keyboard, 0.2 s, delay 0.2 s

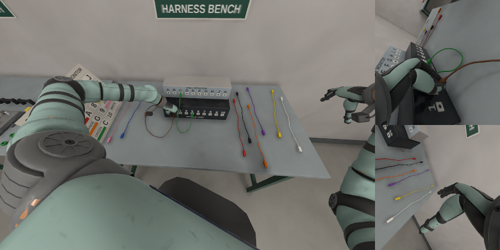R 490 316 286, 40 92 4, -9 -1 100, 81, tips 13 -10 103, 18 89 104, 3 90 105. L -88 569 472, 1 99 16, -100 0 5, 2, tips 12 -29 104, 13 -49 106, 6 -37 53. Base. Head 26 53. Camera 627, -1 81 58, 100 1 0

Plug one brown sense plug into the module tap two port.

L> w5 q1 x2
